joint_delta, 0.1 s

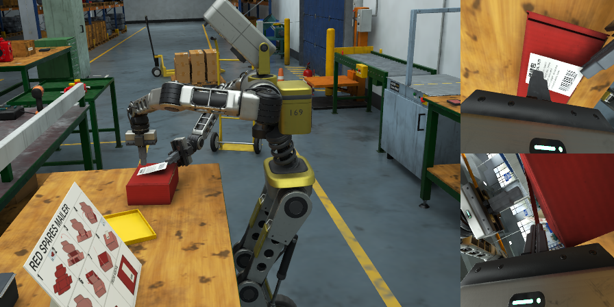R joints 55 63 -101 112 52 26 -76, 401 -91 908, 46 88 -9, -22 1 -97, 0. L joints 99 -7 -117 58 113 -71 147, 495 -64 919, 0 -1 -100, -100 6 0, 0. Torso joints 423. Base. Camera 201 1710 1514, -2 -95 -31, -100 3 -3

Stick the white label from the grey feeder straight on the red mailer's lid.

R491502508503511497487499 L480496494492489512500500 B500500500
